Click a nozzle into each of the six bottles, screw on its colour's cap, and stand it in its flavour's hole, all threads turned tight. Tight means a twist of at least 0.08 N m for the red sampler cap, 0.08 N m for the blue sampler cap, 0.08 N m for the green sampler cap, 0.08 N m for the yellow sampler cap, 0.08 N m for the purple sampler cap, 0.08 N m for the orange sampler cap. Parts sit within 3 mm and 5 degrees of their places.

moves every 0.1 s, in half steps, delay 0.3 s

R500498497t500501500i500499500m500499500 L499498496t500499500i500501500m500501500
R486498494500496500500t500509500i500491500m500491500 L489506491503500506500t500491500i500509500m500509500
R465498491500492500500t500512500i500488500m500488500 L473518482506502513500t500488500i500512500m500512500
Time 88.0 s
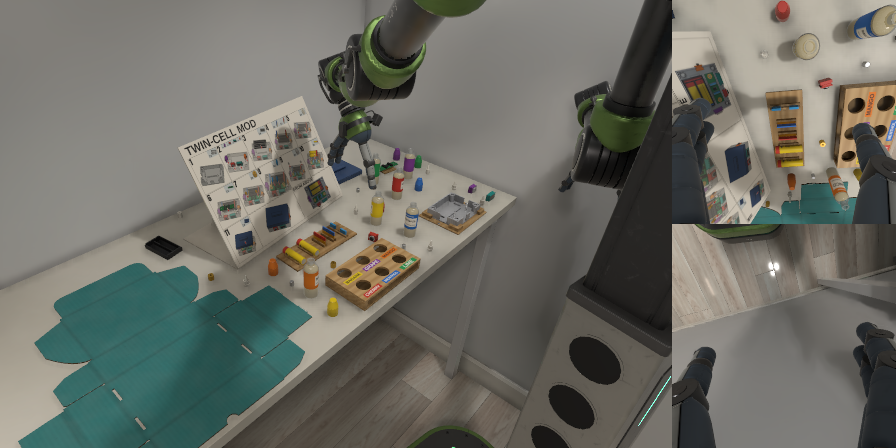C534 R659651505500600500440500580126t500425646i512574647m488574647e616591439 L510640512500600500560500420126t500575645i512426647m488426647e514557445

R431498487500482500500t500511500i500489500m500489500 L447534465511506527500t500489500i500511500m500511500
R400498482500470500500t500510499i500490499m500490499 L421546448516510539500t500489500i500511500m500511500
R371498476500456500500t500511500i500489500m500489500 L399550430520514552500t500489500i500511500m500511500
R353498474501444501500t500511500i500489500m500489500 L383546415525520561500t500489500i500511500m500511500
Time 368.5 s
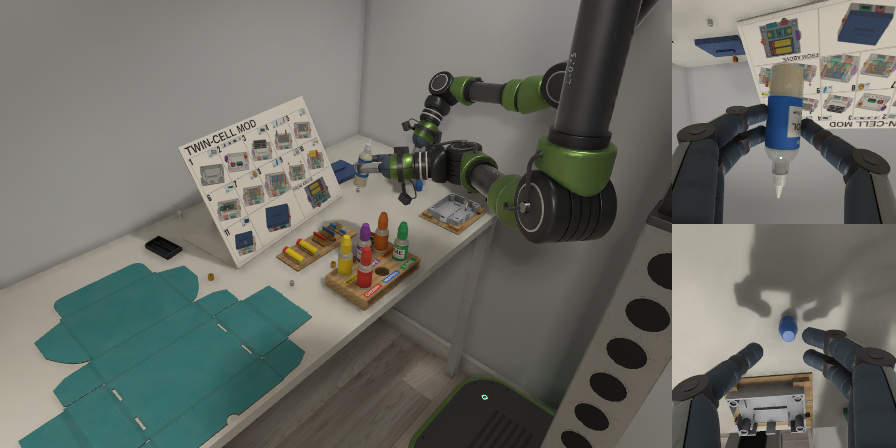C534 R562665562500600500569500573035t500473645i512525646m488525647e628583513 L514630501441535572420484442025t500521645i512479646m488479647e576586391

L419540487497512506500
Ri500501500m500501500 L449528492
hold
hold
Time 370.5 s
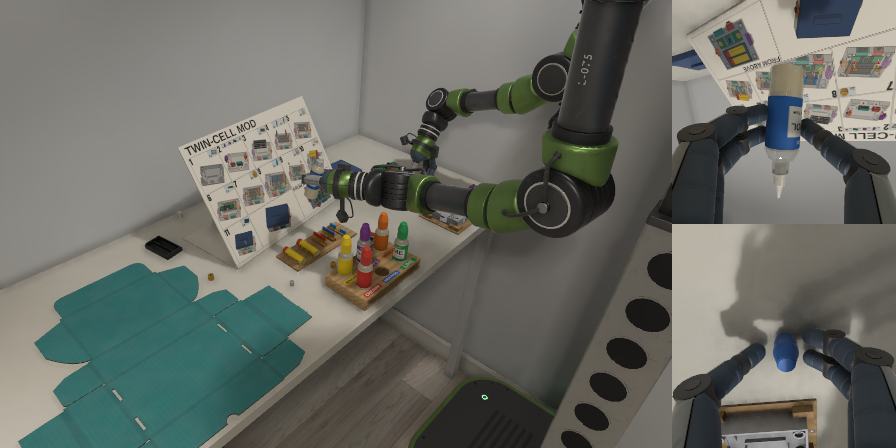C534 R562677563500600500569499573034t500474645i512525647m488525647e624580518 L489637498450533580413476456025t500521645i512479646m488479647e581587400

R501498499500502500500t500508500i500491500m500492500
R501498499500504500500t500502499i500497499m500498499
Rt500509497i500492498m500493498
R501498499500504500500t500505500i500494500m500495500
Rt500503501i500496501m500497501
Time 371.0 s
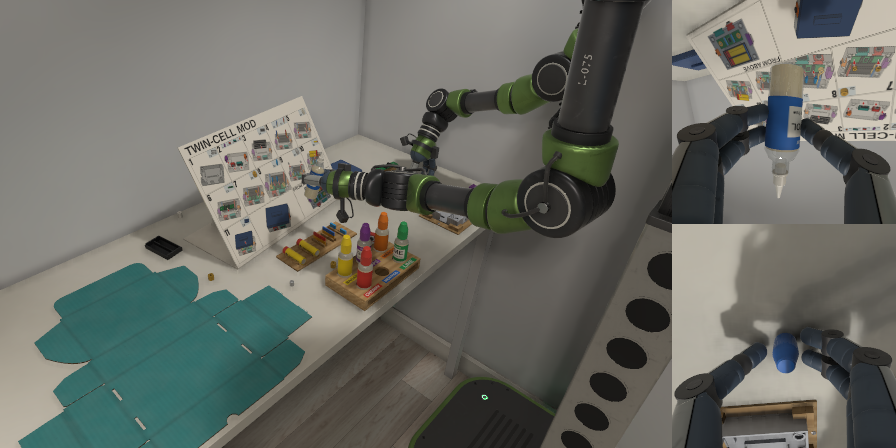C534 R562677563500600501569499572027t500477645i512521647m488522647e624580518 L489637498450533580413476456025t500521645i512479646m488479647e581587399

R500498497500500500500t500501502i500497501m500497501
Rt500503501i500497500m500496500
R500496497500500500500t500508497i500493497m500494498
R499478496501500501500t500515493i500488495m500489496
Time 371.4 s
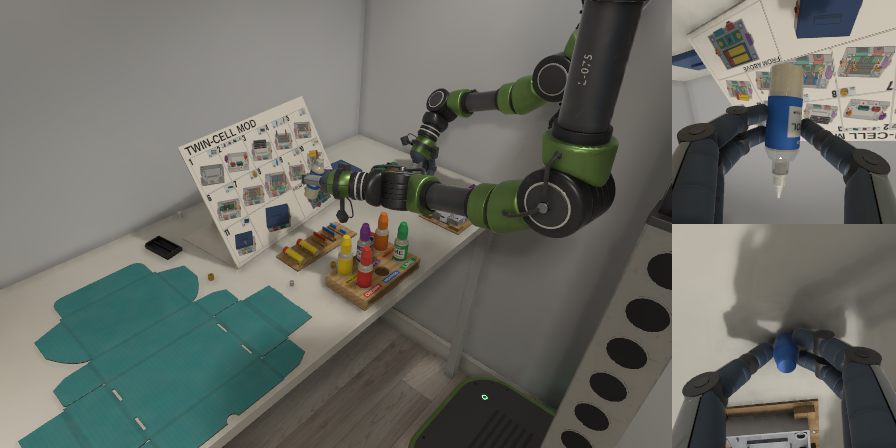C534 R562677563500600500571499571018t500482645i512516647m488518646e624580518 L489637498450533580413476456025t500521645i512479646m488479647e581587399

R495456491506494503500t500519490i500484493m500485494
R480436475519474512500m500485494
R464426457537452520500t500517492i500483493m500484493
R457432447551430529500m500483493 Lt500485495i500512496
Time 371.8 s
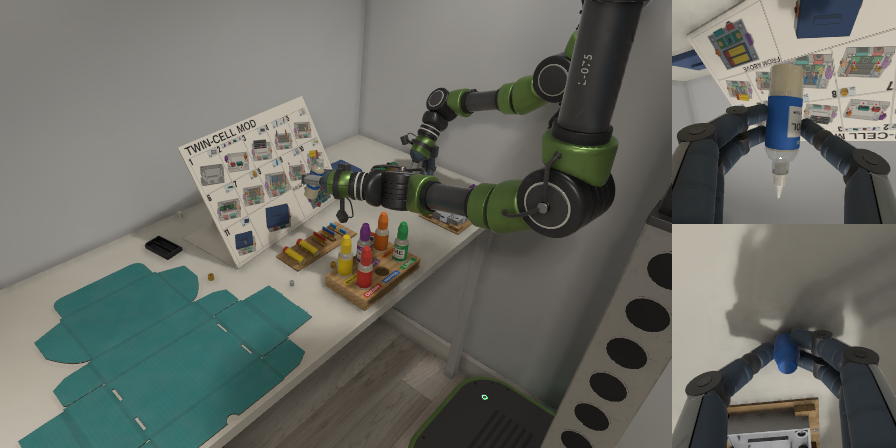C534 R562675563500600501570499571013t500485644i512514646m488516646e625580517 L489637498450533580413476456025t500521645i512479646m488479647e581587400

R456440443561418534500
R455448444565410536500
R455452444568406536500
R453454445566404535500
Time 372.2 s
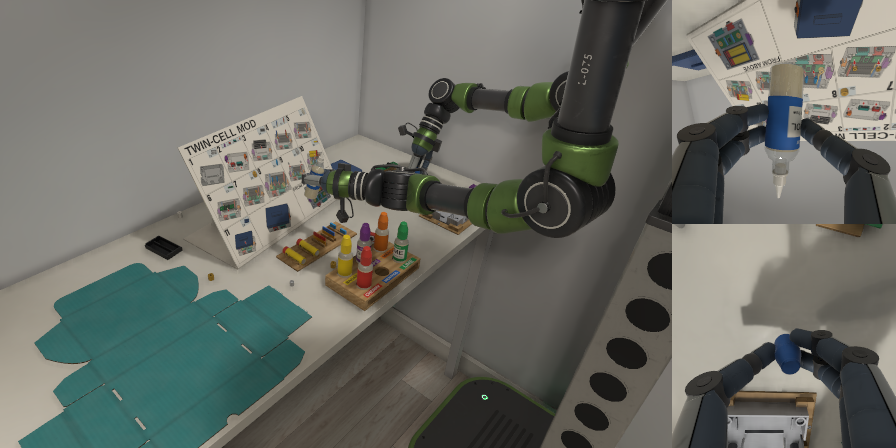C534 R557665558487598518551491585012t500486644i512514646m488515646e631585507 L489637498450533580413476456025t500521645i512479646m488479647e581587399

R455456447566402535500
R454456450566402532500
R456458451565402530500
R457460453567400529500
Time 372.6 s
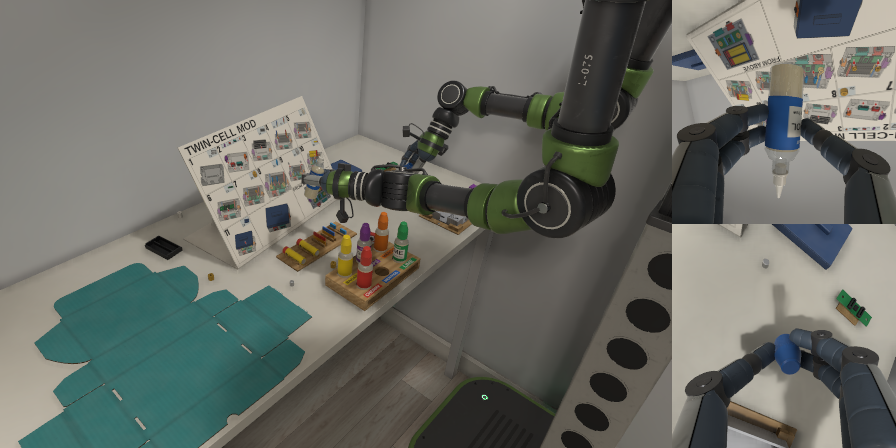C534 R549658550456582536510465593012t500486644i512514646m488515646e641587496 L489637498450533580413476456025t500521645i512479646m488479647e580587400

R460462455565400527500
R462466458567400526500
R465468464565400525500
R466470469567400523500
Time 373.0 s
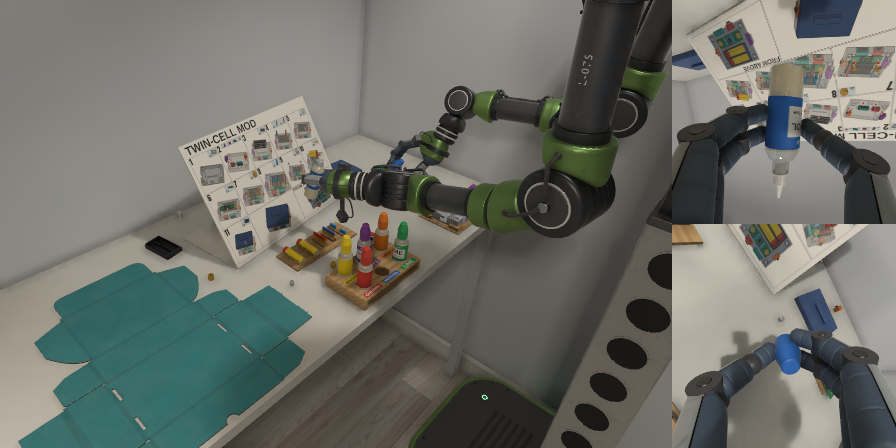C534 R541651543427561530474434570012t500486644i512514646m488515646e647588491 L489637498450533580413476456025t500521645i512479646m488479647e580587400

R468470470568400522500
R466468469568400519500
R462466467570400518500
R458462465571400516500
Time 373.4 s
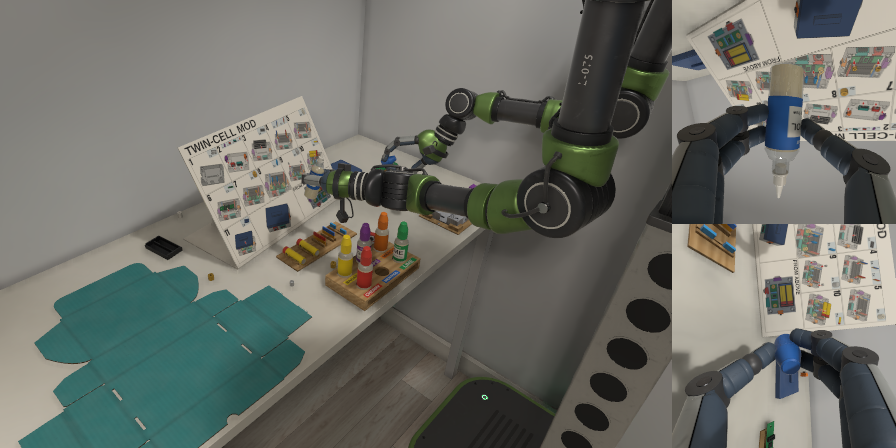C534 R535646537410544504459412524012t500486644i512514646m488515646e647588490 L489637498450533580413476456025t500521645i512479646m488479647e580587400

R455460462571402516500
R454458461573402515500t500516494i500483493
R454458458574404514500
R452456459576404512500
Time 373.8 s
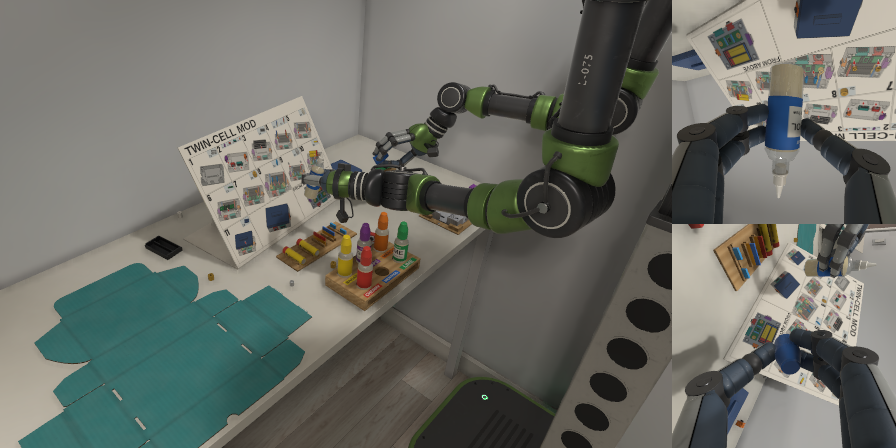C534 R528640531413539471469410470012t500486644i512514646m488515646e643588493 L489637498450533580413476456025t500521645i512479646m488479647e580587400

R451456458577406511500
R451454455579408510500
R450454454580408508500
R451454455583410508500
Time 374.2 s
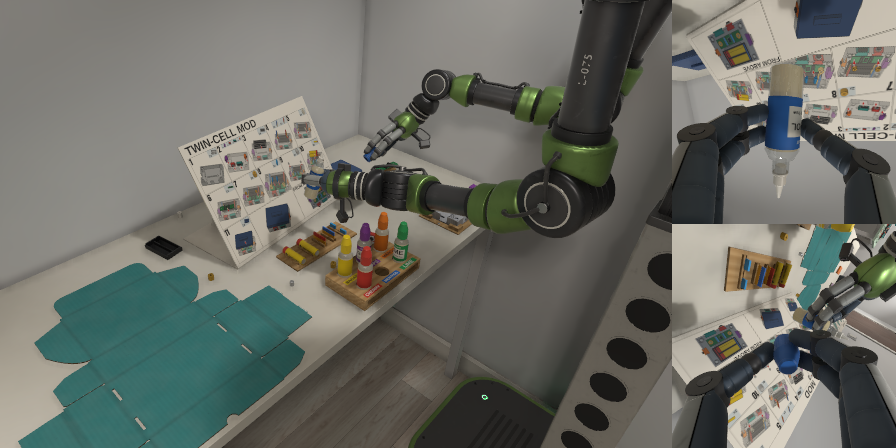C534 R521634525431550448502429430012t500485644i512513646m488515646e636587497 L488637498450533580413476456025t500521645i512479646m488479647e580587400

R454456455583412508500
R453456454586414509500
R449452449587416507500
R444448440590418507500
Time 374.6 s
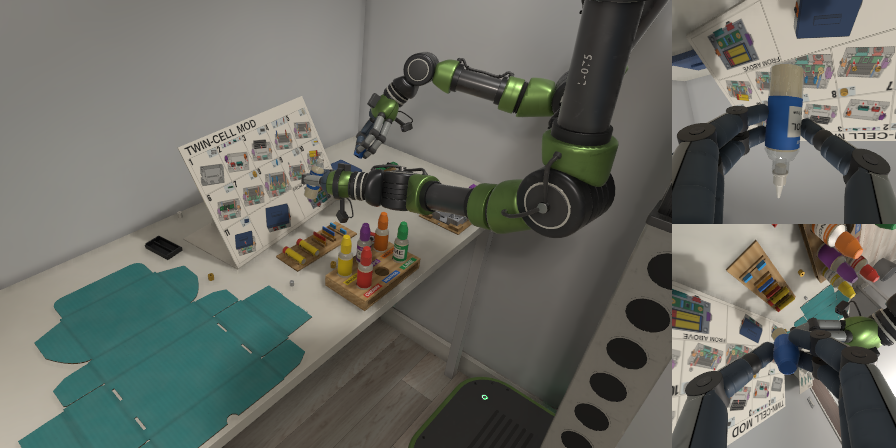C534 R514628518455571446543464417012t500485644i512513646m488515646e627585499 L488637498450533580413476456025t500521645i512479646m488479647e581587400

R438442435590420507500
R434440430585426507500
R434444430576436507500
R442464442559454506500
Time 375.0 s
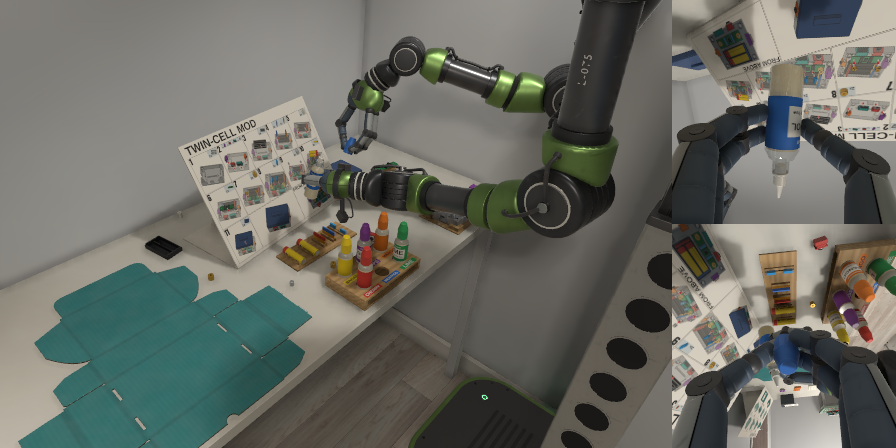C534 R506622511472590468577501437012t500485644i512513646m488515646e620583497 L488637498450533580413476456025t500521645i512479646m488479647e581587400

R455486457539470505500
R473498476521484502500
R486502488510492502500 L503498500
hold
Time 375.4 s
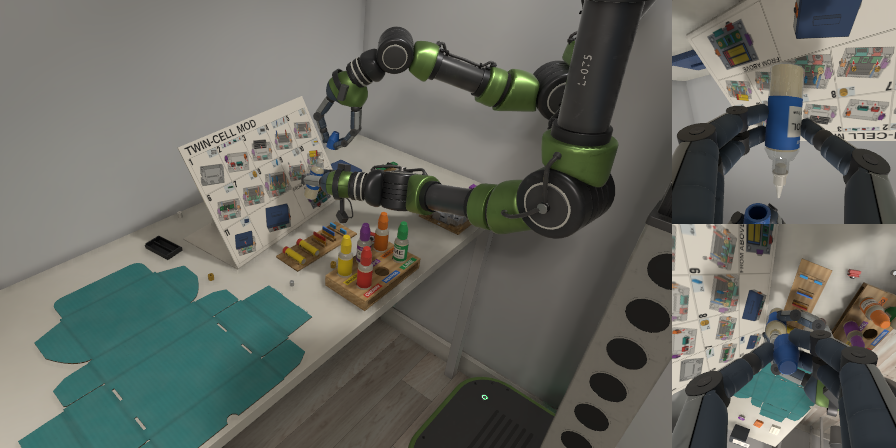C534 R496614501475597497593522470012t500485644i512513646m488515646e612580492 L488637498450533580413477456025t500521645i512479646m488479647e581587400

hold
hold
R504498499
hold
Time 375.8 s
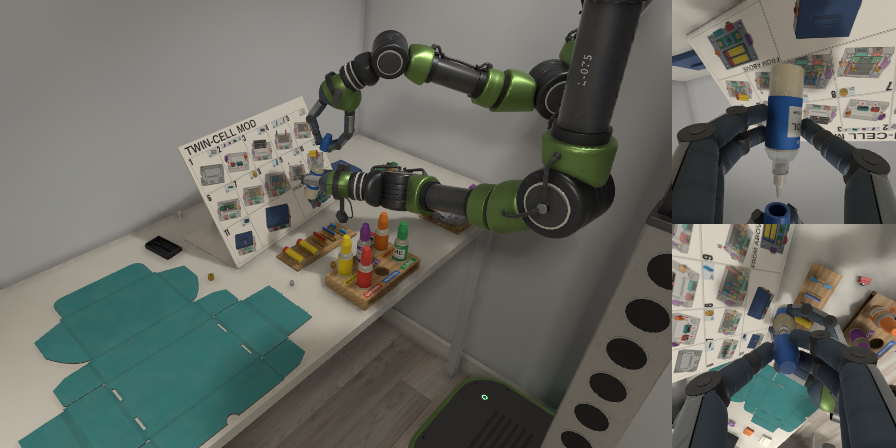C534 R493615499475597502594525476012t500485644i512513646m488515646e609579490 L488637498450533580413477456025t500521645i512479646m488479647e581587400

R501506501497500497500
R495518507492498491500 Lt500486496m500516494
R491532508489498488500
R490540507491498490500
R490540504
R493532501
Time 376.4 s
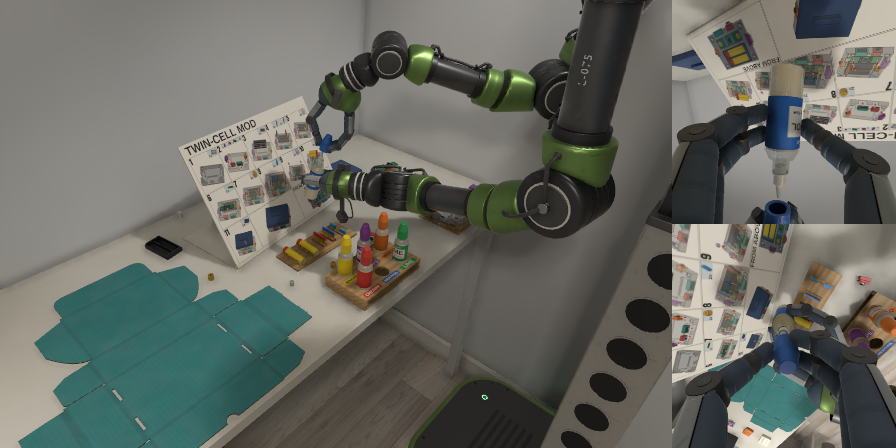C534 R493616499476597501594524476012t500485644i512513646m488515646e609579491 L488637498450533580413477456025t500522645i512479646m488479647e581587400

R496524498
R499516499
R501512499497510500500 L503498500500498500500
R503506500494530500500 L503496500500496500500
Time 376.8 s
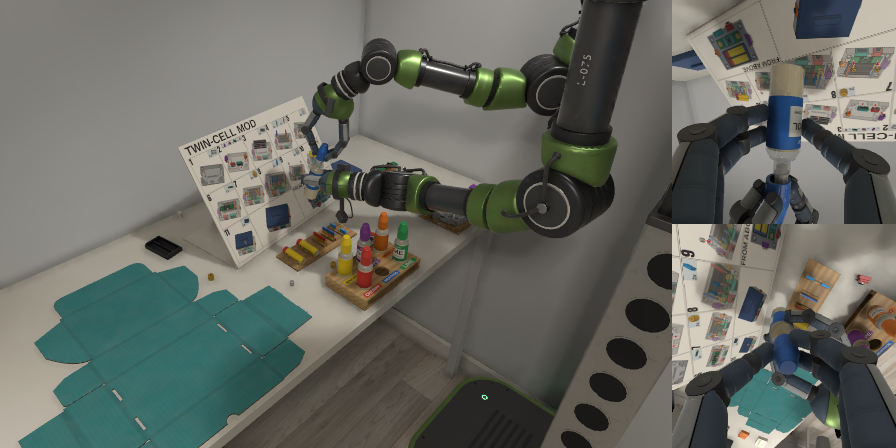C534 R491622500481598496595518476012t500485645i512513646m488515646e605577492 L488638498450533580413477456025t500522645i512479646m488480646e581587400

R504506502486558499500 L501496501503492500500
R504502502479588498500t500518492i500486494m500484493 L503498500503488500500
R506502500473612497500 L503498500506484500500
R506500500468632497500 L504496502506482500500
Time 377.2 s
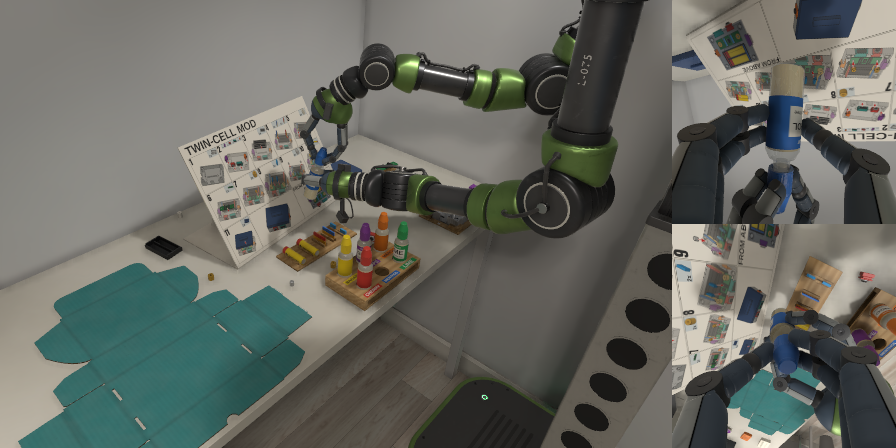C534 R491624500480598496594518472012t500484645i512512646m488514646e605577492 L488637498450533580414477455025t500522645i512479646m488480646e580587400

R506500500466644498500 L504496502506480500500
R504498502466650498500 L503496503506478500500
R504500502465652497500 L503496503506478500500
R504500502465654497500 L503498503506478500500
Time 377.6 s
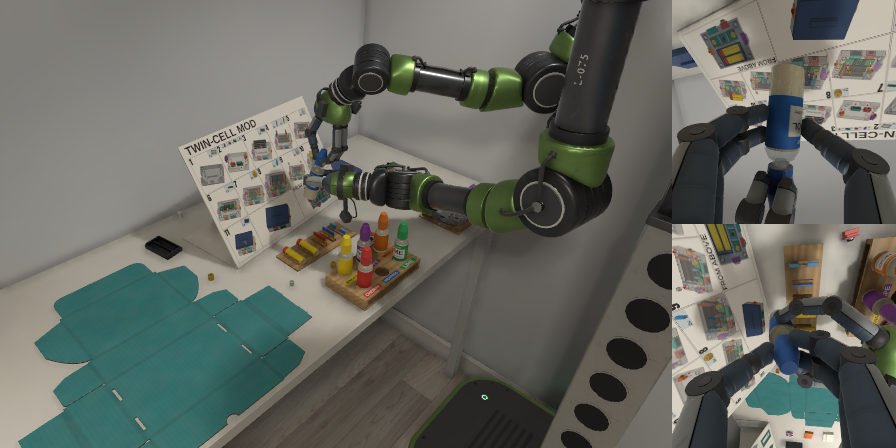C534 R491625500480598494568509428012t500485644i512512646m488514646e601575489 L489638498444531577417477449025t500522645i512479646m488479646e579588400

R506500500463654495500 L504498502506478500500
R507500499463654495500 L504496502506480500500
R507498499465652494500 L506496503506480500500
R507498499465652494500 L507496502506480500500t500484495m500515495
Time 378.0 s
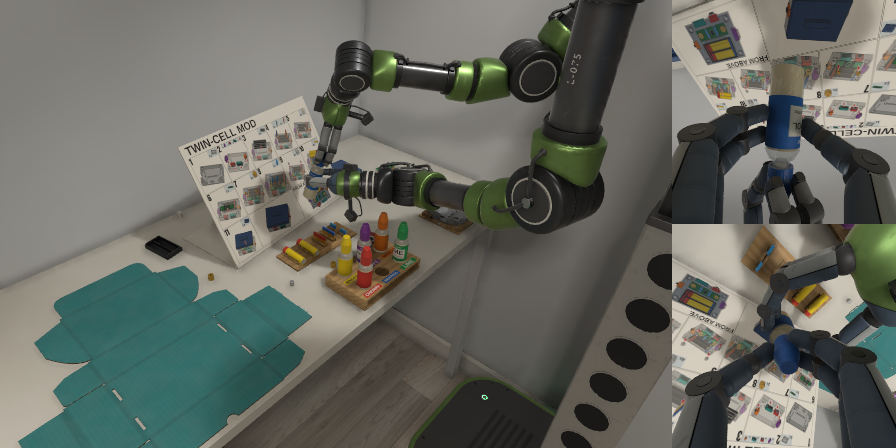C534 R491625500475597492496491400011t500485644i512512646m488515646e591568488 L489638498435529571424479439025t500522645i512479646m488479646e577588402

R506498497463652495500 L507498502506478500500
R504500499462652494500 L507498502506478500500
R504498499461652495500 L504498502506478500500
R504498499461652495500 L504498502506478500500
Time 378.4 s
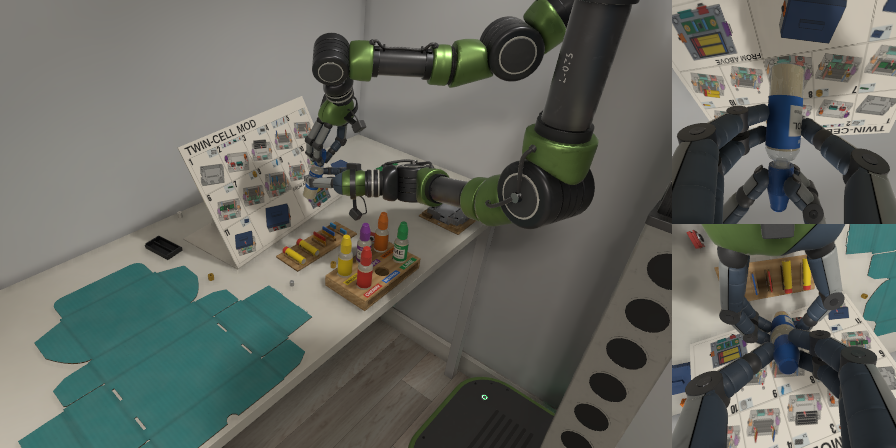C534 R491625499472596495426475437012t500485644i512512646m488515646e580558490 L489638498428527564431480430025t500522646i512479646m488479646e575588405

R504498499461652495500 L504498502506478500500
R501498499462652497500 L504498502504478502500
R501498499462654497500 L504498502506480500500
R501500499460654498500 L504498502506480500500
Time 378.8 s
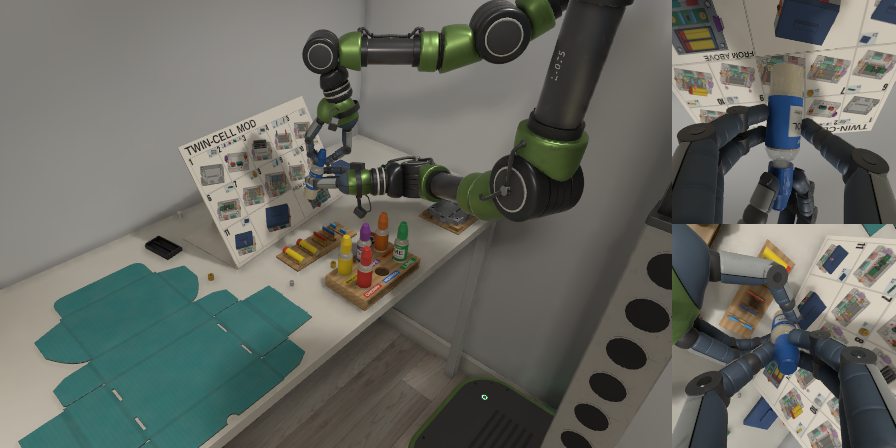C534 R491625499471596500405472514012t500485644i512512646m488515646e576553495 L489638498421525556439482422025t500522646i512479646m488479646e573588409

R500498500460654498500 L504498502506480500500
R501498501459654499500 L504498502506478500500
R501498501459654499500 L504496502506478500500
R501498501460654501500 L504496502504478499500
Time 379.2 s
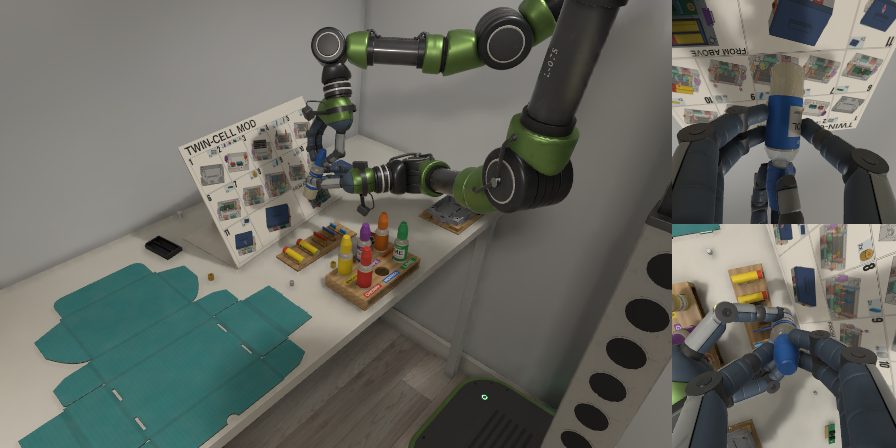C534 R491625499474597504446483582012t500485644i512512646m488515646e581558499 L489638499415523547449484416025t500522646i512479646m488479646e571588415

R501498501462654499500 L504498502506478500500
R500498503462654499500 L503498500506478500500
R500500503463648501500 L501498501506480500500
R500498503467636503500 L501496501504482499500
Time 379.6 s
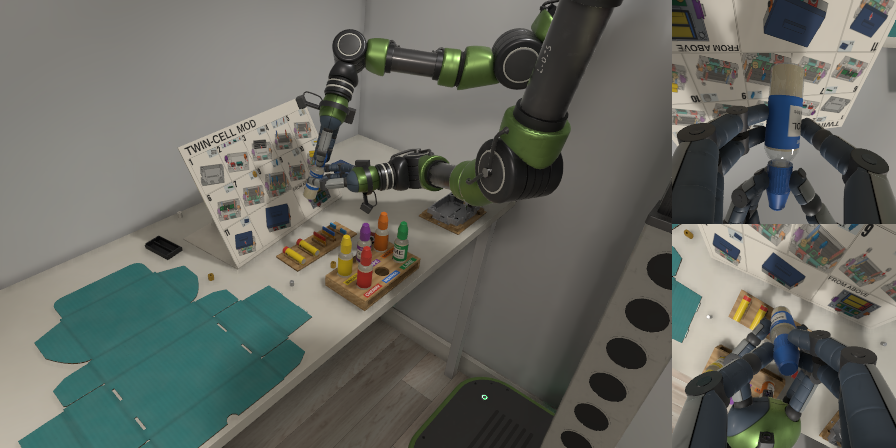C534 R491625499479598503523502597012t500485644i512512646m488514646e592568499 L489638499410522538458486410025t500521646i512479646m488479646e570587420

R499498501473616503500 L501496501503484500500
R499498501479592503500 L501496501503488500500
R500498500487564504500 L501496501503490500500
R500498500494538503500
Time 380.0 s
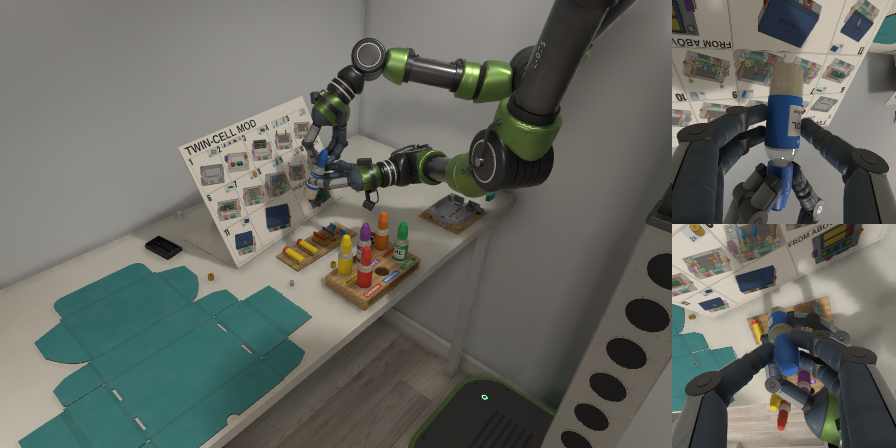C534 R491625500483598500585515551012t500485644i512512646m488515646e601575496 L489638499407521529469489406025t500521646i512479646m488479646e568586427

hold
hold
L501498499
hold
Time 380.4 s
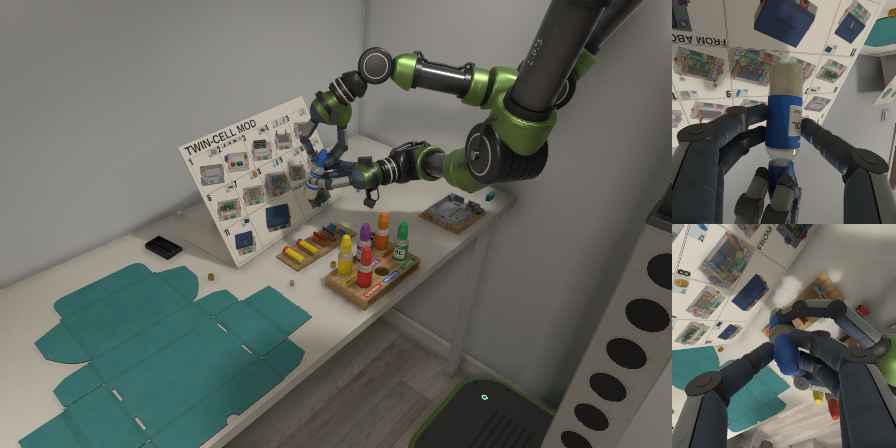C534 R491625500481598497598519511012t500485644i512512646m488515646e604576494 L489638499405521523474490404025t500522646i512479646m488479646e567585430

hold
R503498500501498501500t500509497i500493498m500491497
R503498500501492501500t500501500i500499500m500499500
R504498499506478503500t500499500i500501500m500501500 L501498499500502500500
R506498497510458505500t500498500i500502500m500503500 L501496499500504500500
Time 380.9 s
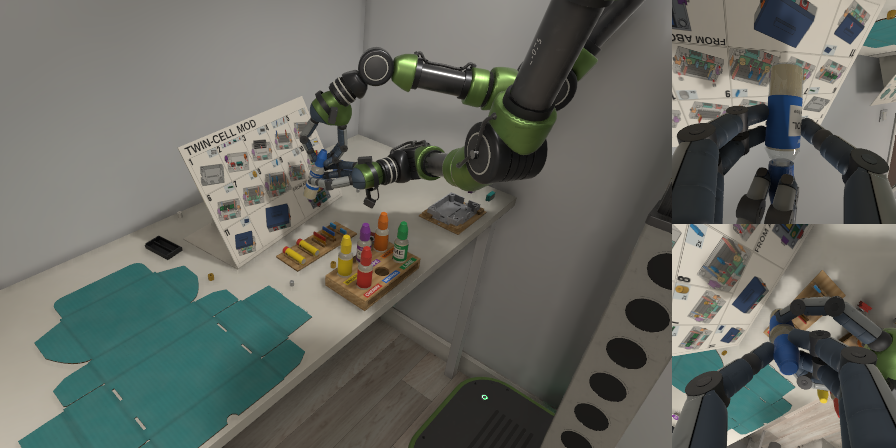C534 R490625500481598498598519508012t500485644i512512646m488515646e604577493 L489638499405521523475490404025t500522646i512479646m488479646e567585431

R507498496517430507500t500497499i500503499m500504499 L501496499499508501500
R507498496522402507500t500494500i500509500m500507500 L501498499497510500500
R506496495526378508500t500493500 L503498497497512500500
R506496495529360509500t500493501 L503498497497514500500
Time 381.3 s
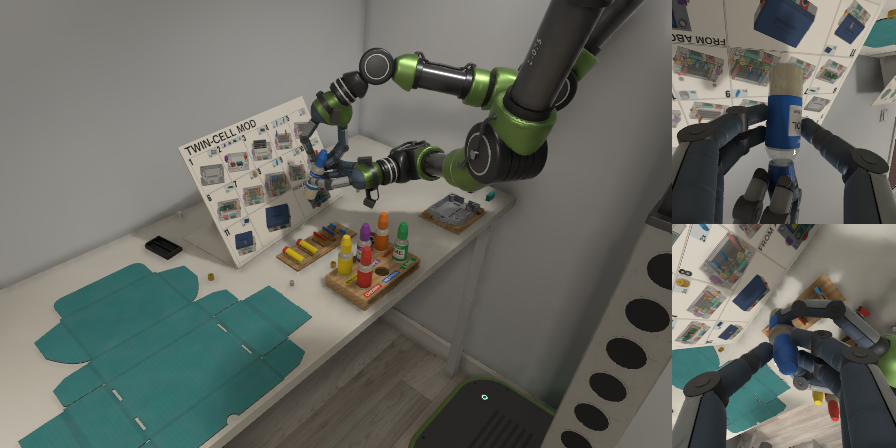C534 R491625500480598498597520517016t500482645i512514647m488516646e605577494 L489638499405521524474490404025t500522646i512479646m488479646e567585430

R504496496532352509500t500497500 L503498497497514500500
R503494497534346507500t500500501 L500498497497514500500
R501494499534346505500 L502498496496516501500
R503496500532346503500 L500498497496516501500
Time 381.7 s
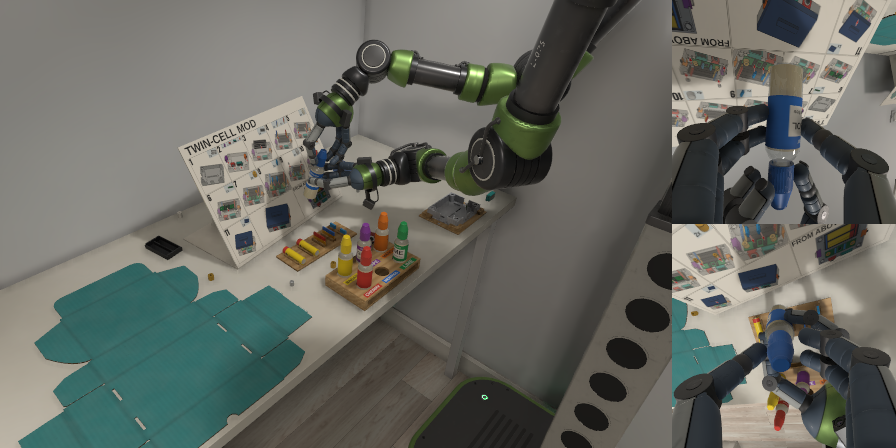C534 R492625499479598499572516568030t500475645i512522647m488522646e602575497 L489638499407521529469489406025t500522646i512479646m488479646e568586427

R504496499534346502500t500501500 L502498496496516501500
R504496499534348502500 L501498499497514500500
R506496497535348500500 L503498497497514500500
R506496500535348500500 L503498497497514500500
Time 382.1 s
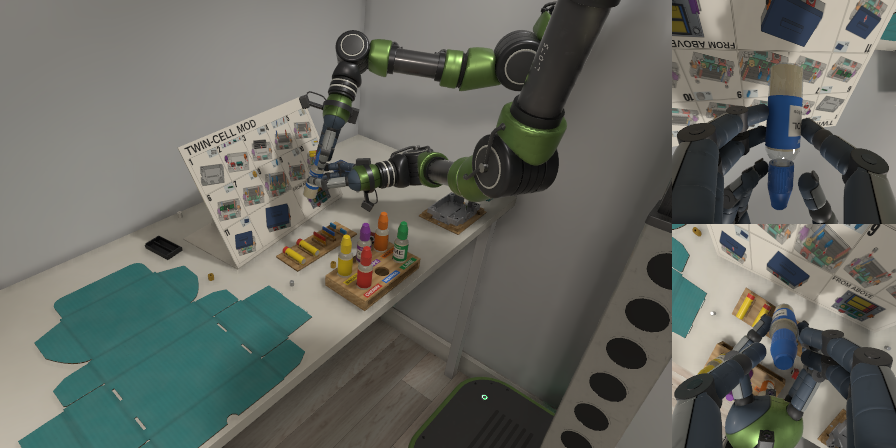C534 R492625499476597500499500600031t500475646i512523647m488523646e590566500 L489638499409522536461487409025t500522646i512479646m488479646e569587422

R506496500535348500500 L503498497497514500500
R506494500537348502500 L503498497497516500500
R506494500537348502500 L503498497497514500500
R504496502538348501500 L501496499496514501500
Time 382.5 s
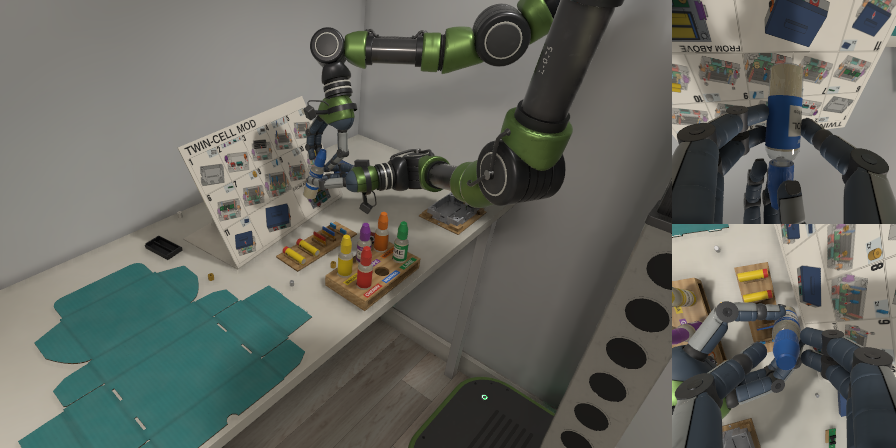C534 R492625500475597499428483567031t500475646i512523647m488523646e578554499 L489638499412523542454486412025t500522646i512479646m488479646e570588418

R504496502538348501500 L501496499496514501500
R503496500540348502500 L501498499496516501500
R501496501540348502500 L501498499497516500500
R503498500540348502500 L503498497497514500500
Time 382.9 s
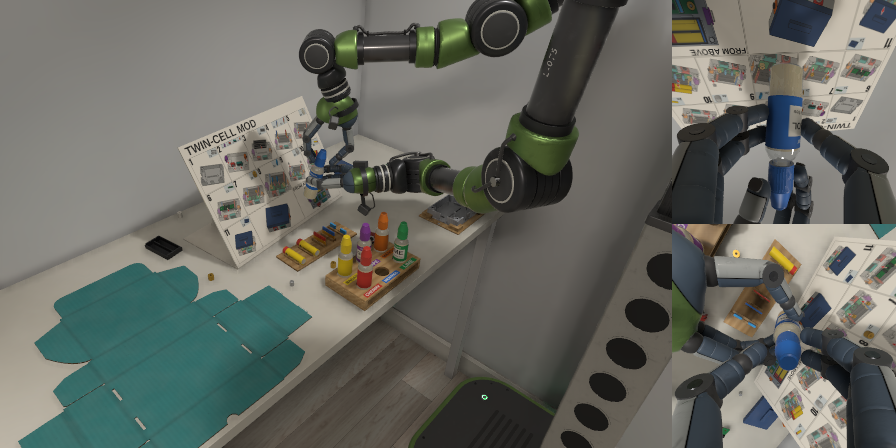C534 R492625500475597498404475491031t500475646i512523647m488523646e574550494 L489638498416524548448484416025t500522646i512479646m488479646e572588414

R503496500540348502500 L503498497497514500500
R504498502540348502500 L501496499497514500500
R504496502539348505500 L501498499496514501500
R503498500539348505500 L501498499496514501500
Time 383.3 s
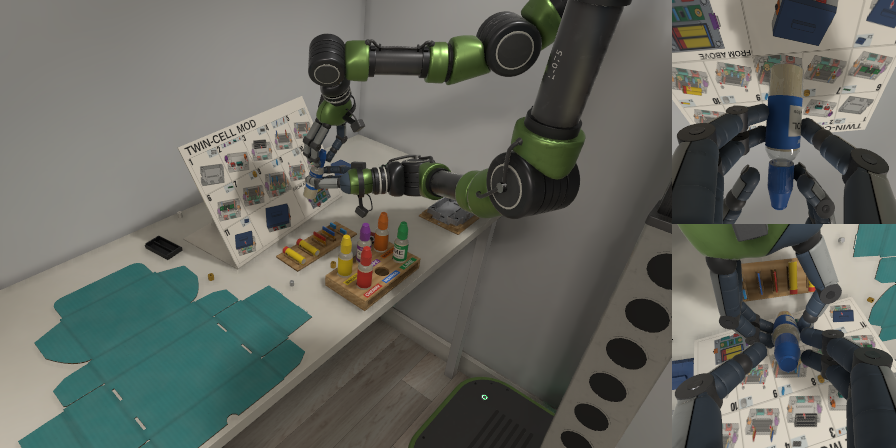C534 R491625500476597497442483421031t500475646i512523647m488523646e581558488 L489638498420525554441483421025t500522646i512479646m488479646e573588410

R503496500539348505500 L501496499496514501500
R503496500539350505500 L501498499497514500500
R503496500535358506500 L501498499497514500500
R503496500532372506500 L501498499497512500500
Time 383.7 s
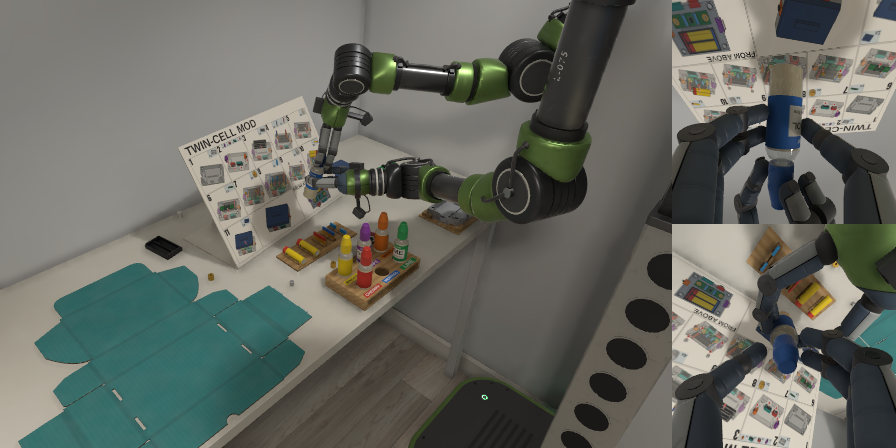C534 R491625500477597496518501402031t500475646i512523647m488523646e594570487 L489638498424526560435481426025t500522646i512479646m488479646e574588407

R501496501525398507500 L501498499497510500500
R500496500519422507500 L501498499497508500500
R501498501512452505500
hold
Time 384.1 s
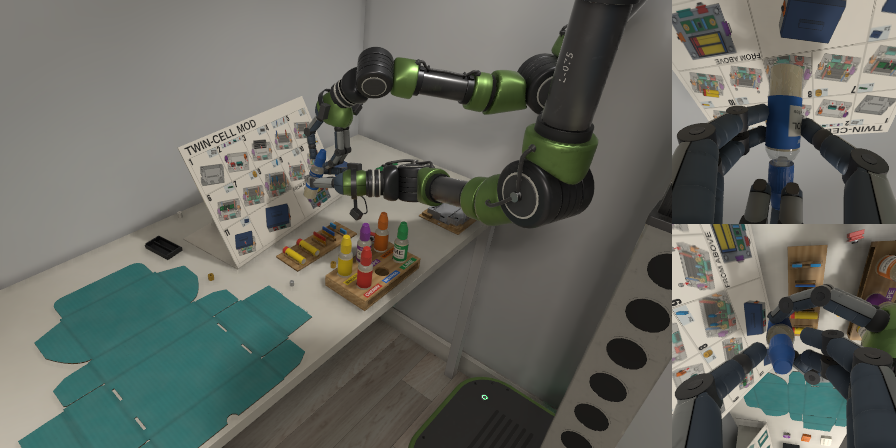C534 R491625499478598497581516443031t500475646i512523647m488523646e604577489 L489637498429527565430480431025t500522646i512479646m488479646e575588405

R503498500
Lt500484494i500511497m500514496
hold
hold
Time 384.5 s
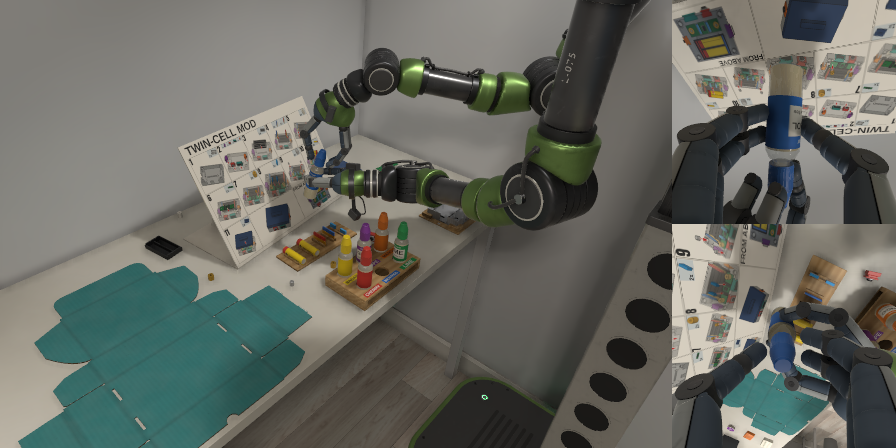C534 R491625499477597498594522475031t500475646i512523647m488523646e607578491 L489638498431528567428479434025t500522646i512479646m488479646e576588404

hold
hold
R506498500
L506496500
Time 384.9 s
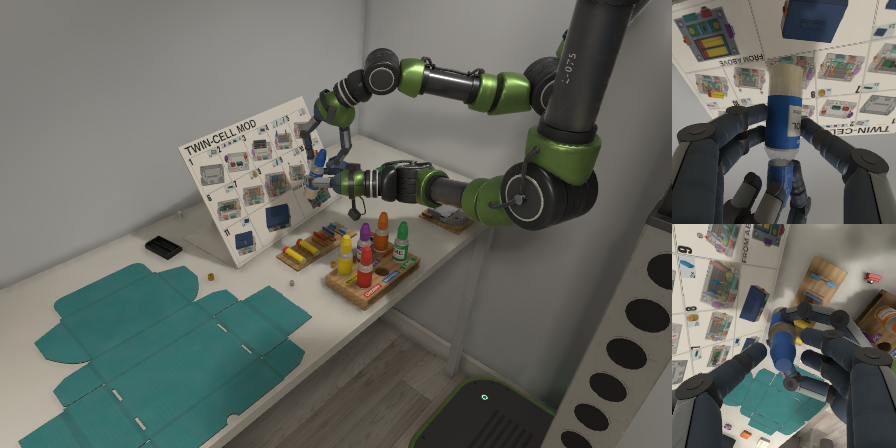C534 R491625499476597498594523476031t500475646i512523647m488523646e607578491 L489638498431528567428479434025t500521645i512478646m488479647e576588404

hold
hold
hold
hold
R500498500t500505500i500495500m500492500 Lt500481492i500515495m500518493
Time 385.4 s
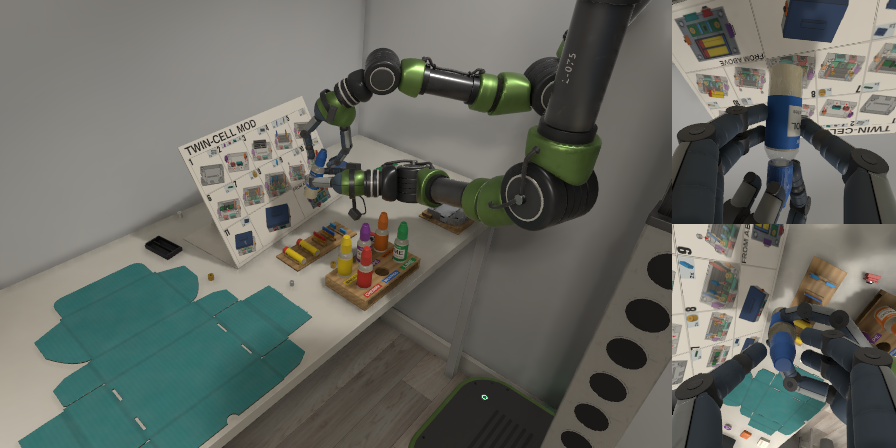C534 R491625499476597498594522476031t500475646i512523647m488523646e608578491 L489637498431528567428479434025t500521645i512478646m488479647e576588404

R497496500500502500500m500490500 Lt500480492i500516495m500519493
R497496500500504500500t500505500i500495500m500495500
R500496500500506500500t500506500i500495500m500496500 Lt500480492
Rt500505500i500495500m500498500
R503498500497508500500t500502499i500498499
R503498500494518500500t500509496i500493497m500493497 L503498500500498500500
